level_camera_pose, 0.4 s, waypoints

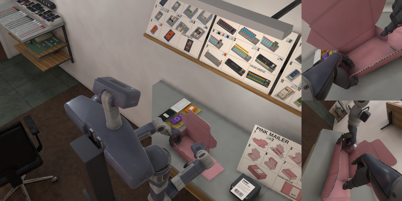R 202 1445 1082, 18 93 32, -34 -25 91, 47, tips 15 4 127, 15 89 128, 6 43 72, -10 40 65, -22 39 58. L 84 1500 1218, 1 99 -12, -78 -7 -63, 36, tips 15 -21 125, 23 -72 125, 6 -72 125, -10 -40 67, -21 -39 59. Base. Camera 1545, -3 68 73, 100 5 0
R551861521518593532466475591047t500500500i500500500m500500500r500500500l500500500 L521875554501599488422493437036t500500500i500500500m500500500r500500500l500500500 B500500500

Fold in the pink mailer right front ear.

R548861515510593535507464593053t500492497i500511498l501500501 L520879554499598483422488438036t500499500m499501499r500498503
